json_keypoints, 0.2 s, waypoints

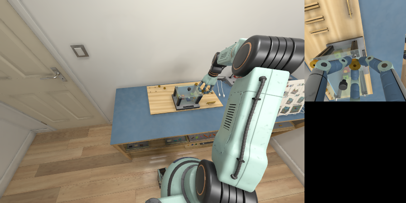R 518 -254 197, -1 0 -100, -74 67 1, 18, tips 0 -17 146, 14 9 146, -16 8 146. Base. Head -7 53. Camera 42 200 764, 60 -8 -80, -13 -99 0
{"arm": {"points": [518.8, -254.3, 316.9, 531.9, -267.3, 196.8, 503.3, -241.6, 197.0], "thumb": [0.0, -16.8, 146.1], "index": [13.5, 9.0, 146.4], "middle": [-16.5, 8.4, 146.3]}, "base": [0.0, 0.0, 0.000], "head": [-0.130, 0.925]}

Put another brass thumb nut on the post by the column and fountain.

{"arm": {"points": [518.6, -255.3, 312.9, 526.1, -263.1, 192.8, 508.9, -247.8, 193.0], "thumb": [0.0, -6.6, 141.1], "index": [0.7, 1.6, 139.3], "middle": [-3.0, 1.2, 139.0]}, "base": [0.0, -0.2, 0.000]}
